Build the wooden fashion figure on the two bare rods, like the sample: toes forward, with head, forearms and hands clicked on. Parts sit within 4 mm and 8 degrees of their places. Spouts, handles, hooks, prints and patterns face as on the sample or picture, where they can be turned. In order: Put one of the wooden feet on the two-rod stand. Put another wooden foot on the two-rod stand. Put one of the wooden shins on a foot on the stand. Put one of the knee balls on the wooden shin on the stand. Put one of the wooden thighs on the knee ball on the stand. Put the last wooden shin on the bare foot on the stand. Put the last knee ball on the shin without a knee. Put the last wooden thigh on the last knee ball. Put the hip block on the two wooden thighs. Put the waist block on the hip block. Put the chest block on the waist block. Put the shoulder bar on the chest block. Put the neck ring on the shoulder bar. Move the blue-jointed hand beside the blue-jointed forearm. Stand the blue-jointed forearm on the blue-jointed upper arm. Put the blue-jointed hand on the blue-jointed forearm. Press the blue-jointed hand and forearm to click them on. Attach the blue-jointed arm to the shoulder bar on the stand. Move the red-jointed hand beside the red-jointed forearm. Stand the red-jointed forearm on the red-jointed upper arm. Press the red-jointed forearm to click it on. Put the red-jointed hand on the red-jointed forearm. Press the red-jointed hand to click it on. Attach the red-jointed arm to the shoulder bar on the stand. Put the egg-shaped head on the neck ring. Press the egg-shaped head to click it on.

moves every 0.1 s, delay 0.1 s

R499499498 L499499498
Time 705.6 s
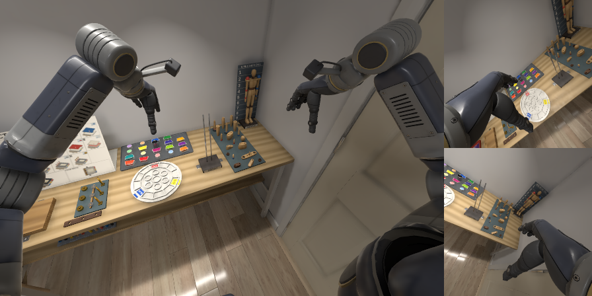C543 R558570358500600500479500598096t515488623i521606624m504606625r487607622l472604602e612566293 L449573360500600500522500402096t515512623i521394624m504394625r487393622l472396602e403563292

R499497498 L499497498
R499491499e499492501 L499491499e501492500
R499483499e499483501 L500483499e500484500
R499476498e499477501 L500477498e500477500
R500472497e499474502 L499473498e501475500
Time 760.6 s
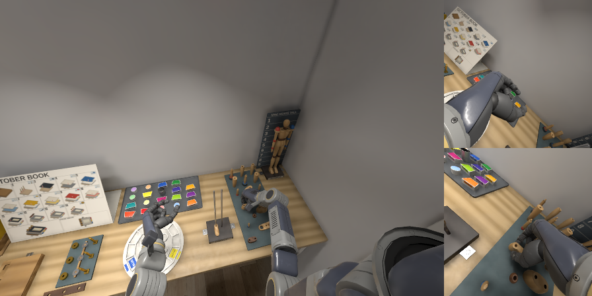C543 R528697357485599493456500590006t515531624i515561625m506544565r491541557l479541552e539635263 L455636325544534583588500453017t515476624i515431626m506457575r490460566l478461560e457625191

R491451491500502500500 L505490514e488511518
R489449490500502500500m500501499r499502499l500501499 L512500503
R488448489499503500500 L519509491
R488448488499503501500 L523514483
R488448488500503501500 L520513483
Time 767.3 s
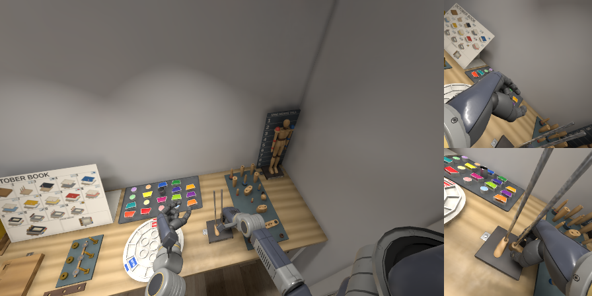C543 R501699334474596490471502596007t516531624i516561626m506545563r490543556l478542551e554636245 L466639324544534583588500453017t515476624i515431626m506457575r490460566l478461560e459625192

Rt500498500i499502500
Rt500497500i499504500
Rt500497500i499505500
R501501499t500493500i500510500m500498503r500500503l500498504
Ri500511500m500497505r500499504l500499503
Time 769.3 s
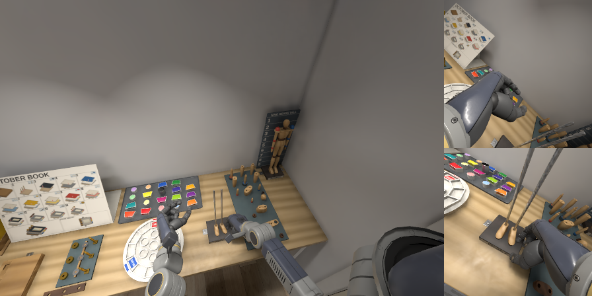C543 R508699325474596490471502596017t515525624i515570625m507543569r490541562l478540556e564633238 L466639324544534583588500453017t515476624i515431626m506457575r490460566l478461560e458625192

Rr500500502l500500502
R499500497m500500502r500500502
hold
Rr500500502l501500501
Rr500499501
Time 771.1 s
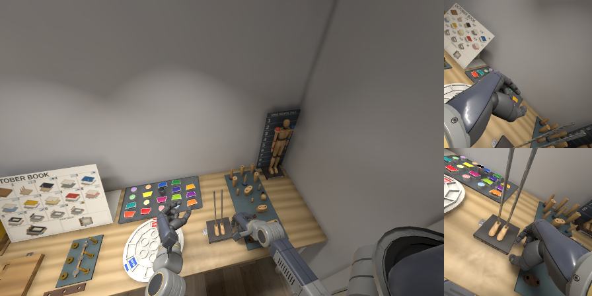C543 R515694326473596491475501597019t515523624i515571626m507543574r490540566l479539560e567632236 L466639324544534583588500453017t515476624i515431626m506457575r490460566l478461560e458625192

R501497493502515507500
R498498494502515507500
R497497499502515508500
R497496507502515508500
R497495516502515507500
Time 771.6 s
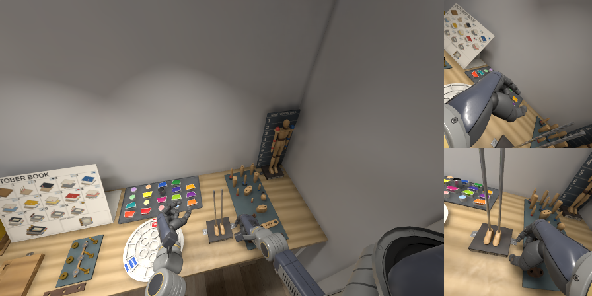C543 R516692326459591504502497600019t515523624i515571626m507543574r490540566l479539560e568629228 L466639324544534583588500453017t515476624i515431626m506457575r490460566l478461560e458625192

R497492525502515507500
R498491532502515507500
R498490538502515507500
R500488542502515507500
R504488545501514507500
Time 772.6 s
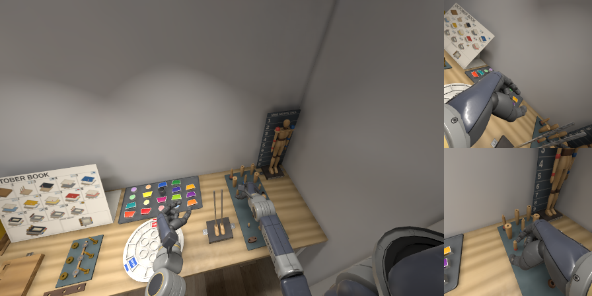C543 R522681368447578533550498586019t515523624i515571626m507543574r490540566l479539560e549636249 L466639324544534583588500453017t515476624i515431626m506457575r490460566l478461560e459625192

R533490536501505502500
R535490534501504502500
R536490533501504501500
R537491533500503501500
R537491533500503501500
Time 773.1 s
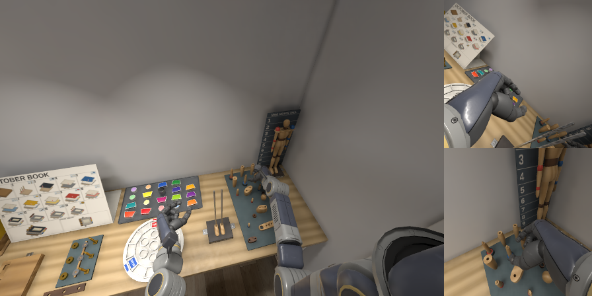C543 R541676388447576538558499582019t515523624i515571626m507543574r490540566l479539560e545635267 L466639324544534583588500453017t515476624i515431626m506457575r490460566l478461560e459625192

R532495533501503501500
R522503533501503501500
R510508526
R499510516500502500500
R495508507
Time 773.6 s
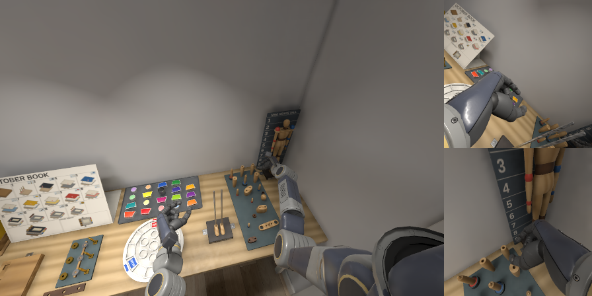C543 R553677405447574541561500579019t515523624i515571626m507543574r490540566l479539560e548628286 L466639324544534583588500453017t515476624i515431626m506457575r490460566l478461560e458624191

R496503501
hold
hold
hold
hold
R495506502
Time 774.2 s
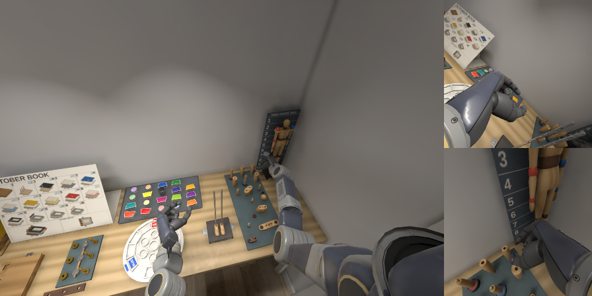C543 R552679406447574541562500579019t515523624i515571626m507543574r490540566l479539560e548627289 L466639324544534583588500453017t515476624i515431626m506457575r490460566l478461560e458624191

R491513505
R487517508
R486518510501499500500
R488514508
R494509505
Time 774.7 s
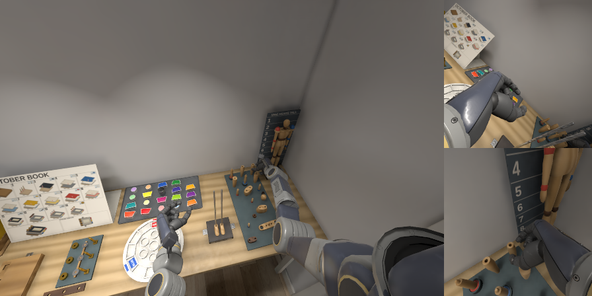C543 R546686410447574541561500579019t515523624i515571626m507543574r490540566l479539560e549624295 L466639324544534583588500453017t515476624i515431626m506457575r490460566l478461560e459624191

hold
R499500499
hold
hold
hold
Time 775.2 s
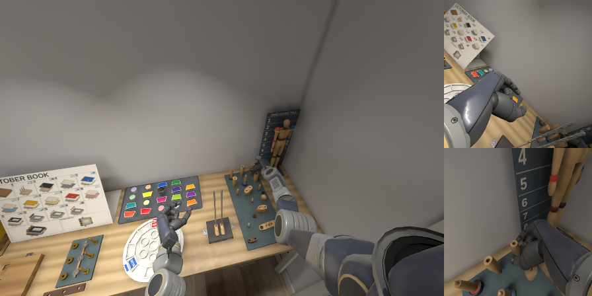C543 R545689412447574541561500579019t515523624i515571626m507543574r490540566l479539560e549621298 L466639324544534583588500453017t515476624i515431626m506457575r490460566l478461560e459624191

hold
Rt500505500i500494500
hold
Rt500505500i500493500
Rt500505500i500493500
Rt500505500i500493500
Rt500500499i500497500
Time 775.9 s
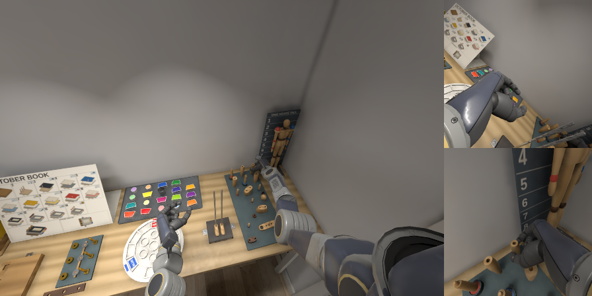C543 R545689412447574541561500579010t515528625i515564626m507543574r490540566l479539560e549621298 L466639324544534583588500453017t515476624i515431626m506457575r490460566l478461560e459624191

Rt500505498i501493497m500500499r500500499l500500499
Rt501511497i502488496m500500497r500500497l501500497
Rt501516496i502486495
Rm500500497r500500497l501501497
R499494499t501516496m500500497r500500497l501501497
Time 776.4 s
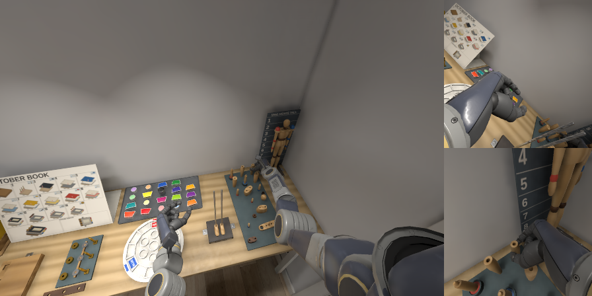C543 R545689411447574541561500579008t515529624i515561625m507543572r490540564l479539557e549621298 L466639324544534583588500453017t515476624i515431626m506457575r490460566l478461560e458624191

R499486499m500500497r500500497
R499476498i502486496m500500497r500500497l500500498
R500466498m500500497r500500497l500500498
R497460494500498500500
R492459486500493500500t501514496i502485495m500500497r500501498l500501498
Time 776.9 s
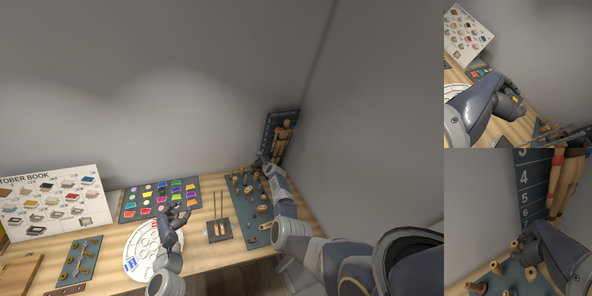C543 R545680411447574541561500579007t515530624i515561626m507544568r490540560l479540554e546624294 L466639324544534583588500453017t515476624i515431626m506457575r490460566l478461560e458624191

R487461478500488500500
R482462473500485500500m500500497
R479464469500483500500m500501498r499501499l500501499
R478465468500481501500
R478465468500481501500
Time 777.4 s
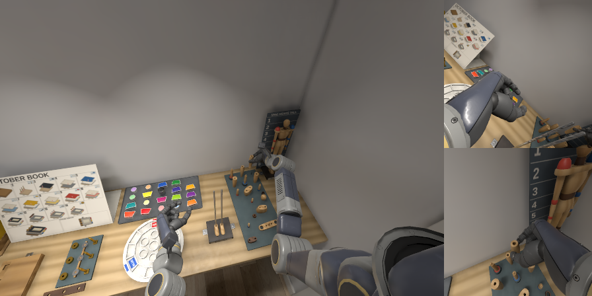C543 R537659399440575529543500590008t515530624i515561626m507544564r490541558l479541552e546630283 L466639324544534583588500453017t515476624i515431626m506457575r490460566l478461560e458624191

R478464469500481500500r500501499
R478464469500482500500
R478464468500482501500
R478465468500481501500
R478464468500481501500r500502499
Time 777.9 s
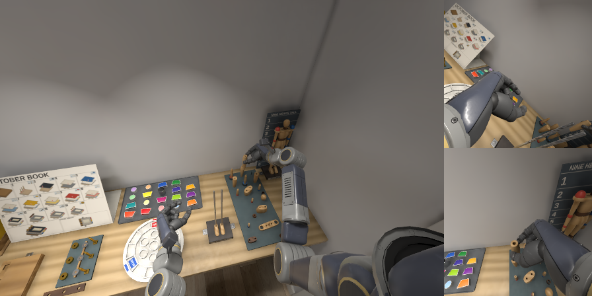C543 R526640382434575508512500599008t515530624i515561626m507545563r490542556l478542551e547631280 L466639324544534583588500453017t515476624i515431626m506457575r490460566l478461560e459624191

R478464469500481501500
R478464469500481500500
R478464469500481500500
R477464468500481501500
R477463468500481501500
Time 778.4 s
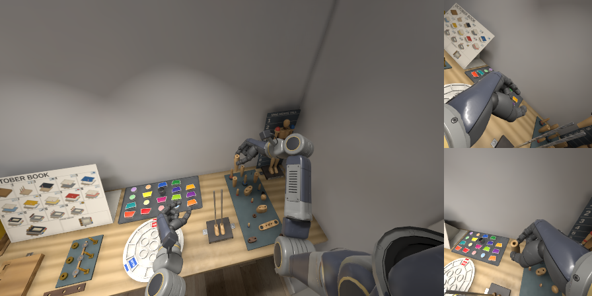C543 R514621364435575485478500598008t515530624i515561626m507545563r490543556l478542551e548630284 L466639324544534583588500453017t515476624i515431626m506457575r490460566l478461560e459624192

R477463468500482501500
R477467468500483501500
R477474467500485500500
R477484466500489500500
R478494467500493501500
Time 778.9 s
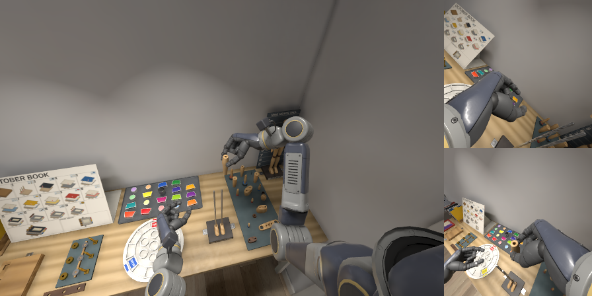C543 R502604346442574466450500586008t515530624i515561626m507545563r490543556l478542551e546625292 L466639324544534583588500453017t515476624i515431626m506457575r490460566l478461560e459624191

R482500471
R487503479500499500500
R492503487
hold
hold
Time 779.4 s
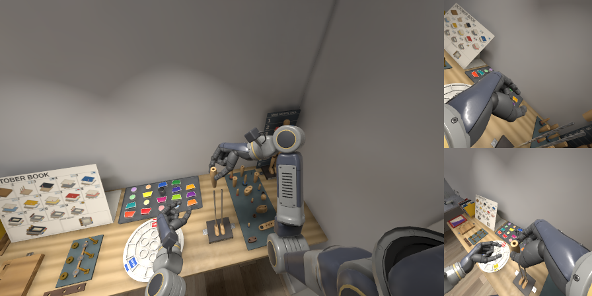C543 R494604333445574463444500583008t515530624i515561626m507545563r490543556l478542551e544628286 L466639324544534583588500453017t515476624i515431626m506457575r490460566l478461560e459624192

hold
R500499499
hold
hold
hold
R500506498501500501500
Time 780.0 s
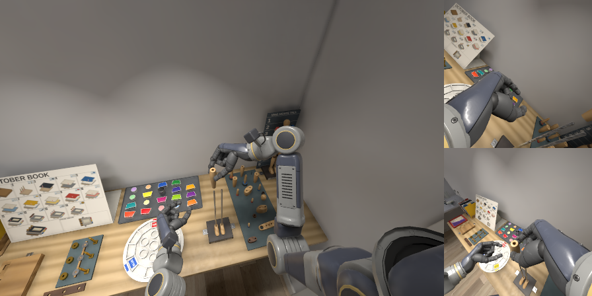C543 R494604333444574462444500583008t515530624i515561626m507545563r490543556l478542551e544629286 L466639324544534583588500453017t515476624i515431626m506457575r490460566l478461560e459624192

R501511498
R501510498
R500508498
R500507499
R500506499
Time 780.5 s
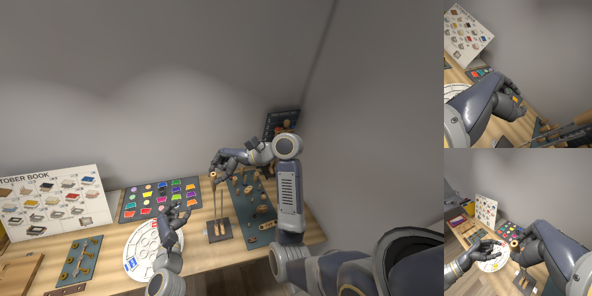C543 R494608333444574463444499583008t515530624i515561626m507545563r490543556l478542551e544631282 L466639324544534583588500453017t515476624i515431626m506457575r490460566l478461560e459624192

R500505499
R500505499
R500503498
hold
hold
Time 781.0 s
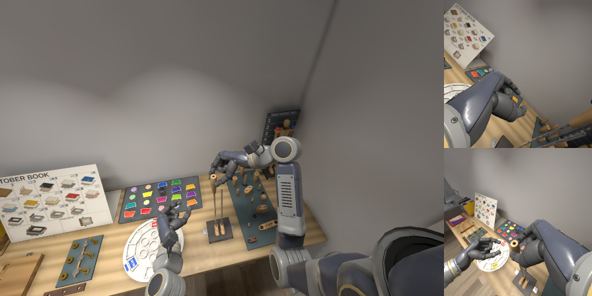C543 R494611333444574463444499583008t515530624i515561626m507545563r490543556l478542551e545631279 L466639324544534583588500453017t515476624i515431626m506457575r490460566l478461560e459625192

hold
R500508499
R500519499
R500532499
R500543499
R500550499
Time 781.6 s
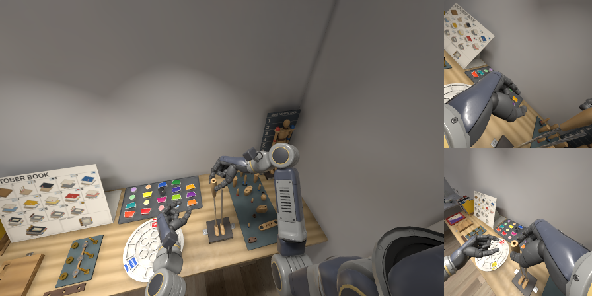C543 R494619333444574463444499583008t515530624i515561626m507545563r490543556l478542551e545633273 L466639324544534583588500453017t515476624i515431626m506457575r490460566l478461560e459625192

R500553499
R500554499
R500554499
R500553499
R500553499
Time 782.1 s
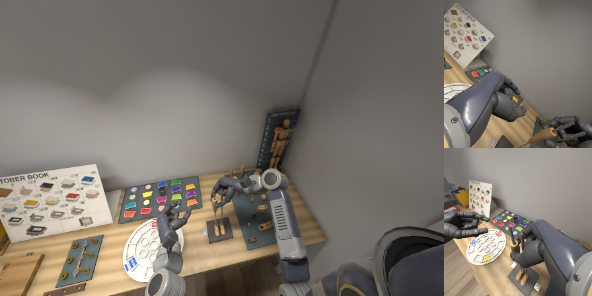C543 R494648333444574463444499583008t515530624i515561626m507545563r490543556l478542551e547636259 L466639324544534583588500453017t515476624i515431626m506457575r490460566l478461560e459625192

R500552499
R500549499
R500539498
R500528498
R500516499
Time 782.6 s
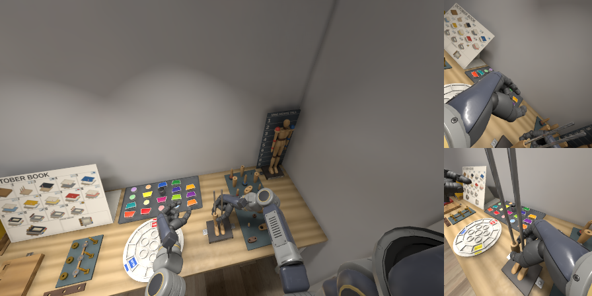C543 R494675333444574463444499583008t515530624i515561626m507545563r490543556l478542551e548636255 L466639324544534583588500453017t515476624i515431626m506457575r490460566l478461560e459625192

R500509499
hold
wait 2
Rt500507498i501492498
Rt500499500i500499500
R500500499t500499500i500502500
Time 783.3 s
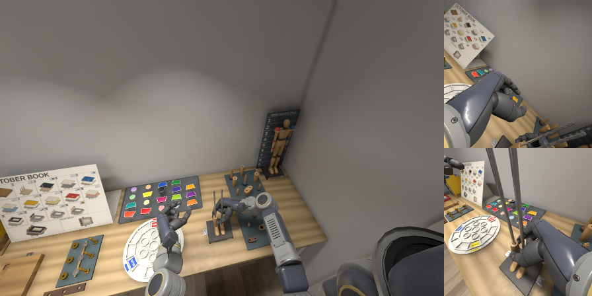C543 R494680333444574463444499583009t516529624i515561626m507545563r490543556l478542551e548636255 L466639324544534583588500453017t515476624i515431626m506457575r490460566l478461560e459625192

Rt500498500i500503500
Rt500497500i500504500
Rt500494500i500508500m500500502r500499502l500499501
Rt500496500i500506500m500499505r500496504l501497503
Rt500499500i500503499m499500506r500499505l500498505
